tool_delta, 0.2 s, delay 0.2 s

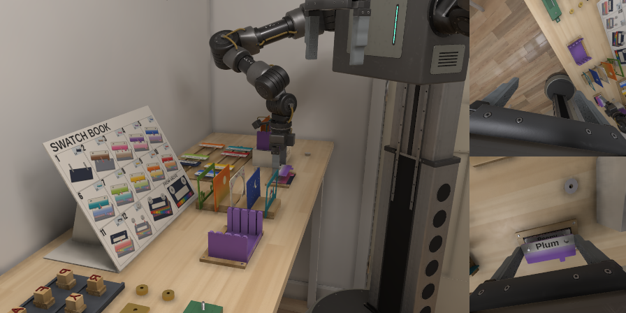R 144 450 1313, 0 100 0, 31 0 95, 100. L 166 54 746, 0 100 0, -44 0 90, 110. Base. Camera 494, 0 30 95, 100 0 0

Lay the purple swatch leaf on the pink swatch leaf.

R500501519500500500497 L500500500 B500500500
